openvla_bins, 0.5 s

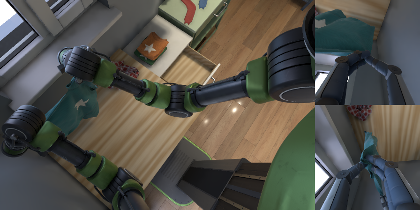R -299 -108 724, -25 23 94, 66 75 -1, 0, tips 0 -5 146, 12 4 146, -12 6 148. L -456 118 692, -35 5 94, -53 81 -24, 0, tips 0 2 140, 12 -2 143, -12 -9 145. Base. Camera 1918, 3 -28 -96

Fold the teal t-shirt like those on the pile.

127 127 126 129 129 127 0 128 128 128 128 128 128 128 128 128 128 129 131 127 128 128 0 128 128 128 128 128 128 128 128 128 128 128 128
